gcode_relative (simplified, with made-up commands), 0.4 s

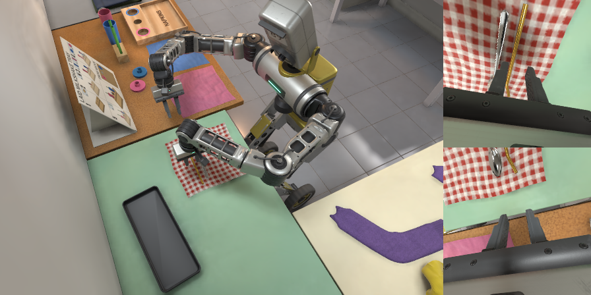R 463 -167 94, 4 35 -93, 99 -14 -1, 30. L 500 37 50, -1 -10 -99, 99 -14 0, 30. Base. Camera 709 603 1022, -28 -48 -83, -85 53 -1

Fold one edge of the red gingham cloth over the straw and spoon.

T1 G91 G1 X32.5 Y78.5 Z-24.6
T2 G91 G1 X19.7 Y32.1 Z7.7 A-10.4 B1.6 C-0.2 S29.7
